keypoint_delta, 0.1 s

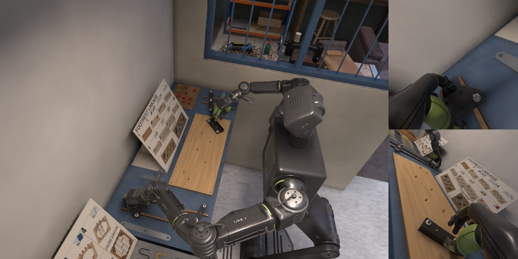R 188 1084 1163, -29 94 -15, -82 -33 -46, 21, tips 14 27 126, 23 70 128, 6 57 122, -10 40 66, -22 39 60. L -207 1133 630, -3 100 0, 97 3 -26, 67, tips 15 -6 124, 24 -88 125, 6 -88 125, -10 -40 66, -22 -39 60. Base. Camera 1950, 3 71 70, 100 -4 0

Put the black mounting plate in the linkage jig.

R500500500535514520465486480t501464498i494534497m499487459r500500500l500500500 L500500500504500499496500501t500500500i500500500m500500500r499500500l500500500 B500500500
